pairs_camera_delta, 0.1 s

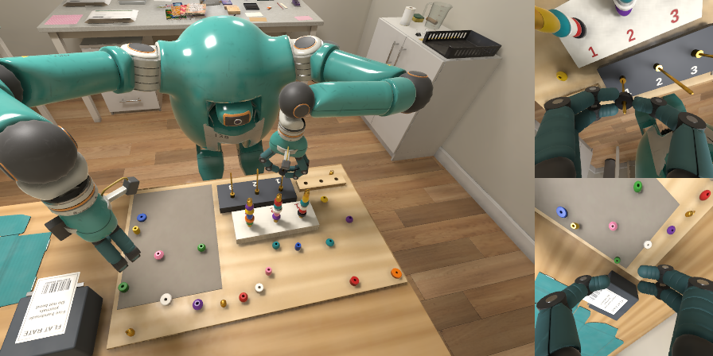R -271 129 475, -4 67 74, 79 48 -39, 34, tips 0 -26 129, 12 25 131, -12 25 131. L 42 -14 717, -7 61 79, -98 -19 6, 16, tips 0 19 130, 12 -14 131, -12 -14 131. Base. Camera 622, 5 -67 -74

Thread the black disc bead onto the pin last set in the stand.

R: position x=+0 y=+0 z=+0 thumb thumb_x=+0 thumb_y=+0 thumb_z=+0 index index_x=+0 index_y=+0 index_z=+0 middle middle_x=+0 middle_y=+0 middle_z=+0 | L: position x=+0 y=+20 z=+22 rotation rx=-0.1 ry=+0.0 rz=+0.0 grip=-2 thumb thumb_x=+0 thumb_y=-1 thumb_z=+0 index index_x=+0 index_y=+1 index_z=-1 middle middle_x=+0 middle_y=+1 middle_z=+0
